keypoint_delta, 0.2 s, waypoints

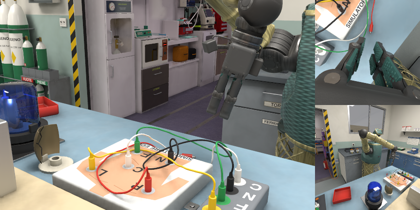R 145 214 697, -27 96 8, 27 0 96, 22. Base. Camera 360, 0 29 96, 100 0 0

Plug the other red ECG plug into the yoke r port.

R440565538561510484559510484 B500500500
